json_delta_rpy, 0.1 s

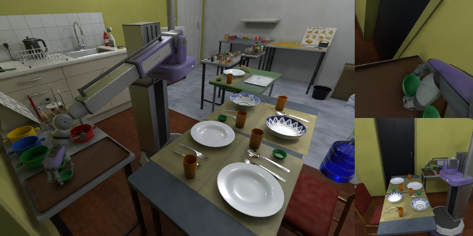R -16 -845 25, 0 0 -100, 29 -96 0, 51, tips 15 12 122, 24 79 123, 6 78 123, -8 31 78, -18 32 70. Base. Camera 647 -1054 609, -41 74 -53, 89 46 -3

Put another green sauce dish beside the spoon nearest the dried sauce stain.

{"arm": {"grip": 0.37, "thumb": {"thumb_x": 0.0, "thumb_y": 1.5, "thumb_z": -0.2}, "index": {"index_x": -0.2, "index_y": -1.7, "index_z": -0.5}, "middle": {"middle_x": 0.0, "middle_y": -1.3, "middle_z": -0.1}}}
